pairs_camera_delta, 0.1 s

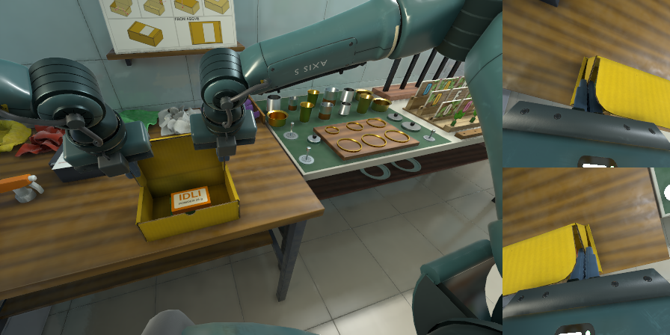R -61 -27 472, -12 42 90, 97 -13 19, 2. L -239 7 429, -15 43 89, 93 -25 28, 2. Base. Camera 440, 0 -77 -64

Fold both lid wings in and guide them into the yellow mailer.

R: position x=+5 y=+17 z=+2 rotation rx=+8.8 ry=-1.8 rz=+1.7 grip=-2 | L: position x=+0 y=+17 z=+0 rotation rx=+9.5 ry=-1.7 rz=+2.2 grip=-2
